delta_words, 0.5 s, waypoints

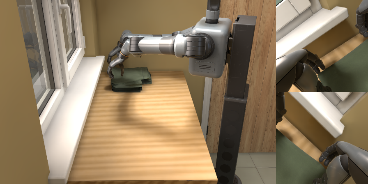R -169 777 1983, 10 99 7, -99 11 -6, 45, tips 17 16 123, 26 78 125, 6 78 125, -15 78 121. L -151 776 1798, 9 99 7, 99 -10 5, 45, tips 17 -16 124, 26 -78 124, 6 -78 125, -15 -78 121. Base. Camera 880, -1 45 89, 100 2 0

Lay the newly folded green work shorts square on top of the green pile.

R right 179 up 70 near 6 cw 1 tipright 1 close 1t500500500i500501500m500500500r500500500 L right 153 up 58 near 82 tipnear 2 cw 26 tipleft 3 open 1t500501500i501500500m500500500r500500500 B500500500
